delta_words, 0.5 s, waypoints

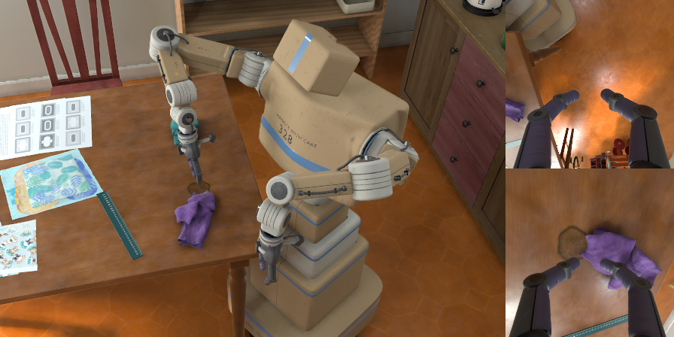R -170 1416 1335, 13 97 -18, 35 -22 -91, 28, tips 0 -23 146, 0 22 147. L 46 1329 901, -7 100 -3, 24 -1 -97, 30, tips 0 24 146, 0 -23 147. Base. Camera 2265, 1 72 70, 100 -1 0

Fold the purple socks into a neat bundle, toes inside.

R left 9 down 35 near 8 tipaway 11 ccw 2 tipleft 6 close 12t500502500i500496499 L right 0 tipaway 0 open 1t500500500i500499500 B500500500
